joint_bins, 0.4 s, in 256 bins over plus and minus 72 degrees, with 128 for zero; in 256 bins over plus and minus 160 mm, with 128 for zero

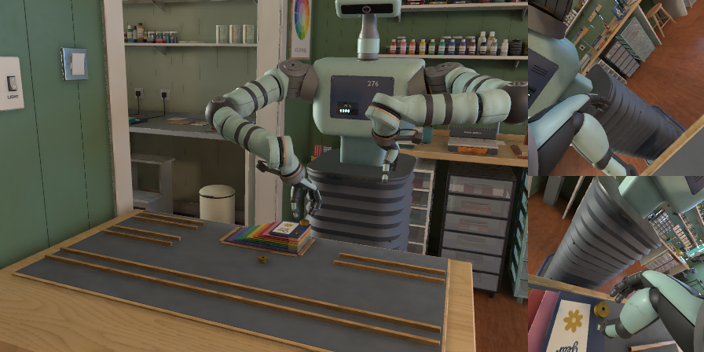R joints 69 39 -75 89 -96 92 61, 386 -71 871, 0 0 -100, -84 54 0, 38, tips 12 14 104, 20 65 105, 6 65 105. L joints 77 51 -71 109 160 -117 -67, 329 130 981, -2 -4 -100, 100 1 -2, 81, tips 13 25 94, 18 -104 95, 3 -104 96. Torso joints 276. Base. Camera 1516 287 1267, -89 -38 -24, -39 92 2

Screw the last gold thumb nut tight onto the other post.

139 121 117 114 128 143 93 118 128 128 128 128 128 128 128 128 128 128 128 128 128 128 128 128 255 128 128 128 128 128 128 128 128 128 128 128 128 128
